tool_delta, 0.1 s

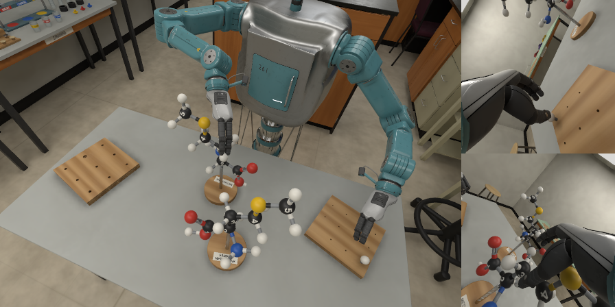R 4 496 460, 0 94 -33, 10 -33 -94, 88, tips 15 -4 125, 24 98 125, 6 98 125. L 425 675 270, -2 89 -45, 68 34 65, 34, tips 15 -22 125, 23 -71 126, 6 -71 126. Base. Camera 779, 4 77 64, 100 -5 0

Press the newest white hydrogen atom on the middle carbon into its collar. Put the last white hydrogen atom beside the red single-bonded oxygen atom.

R500500500500500500501t500500500i500500500m500500500 L480502536503491499499t500500500i500500500m500500500 B500500500
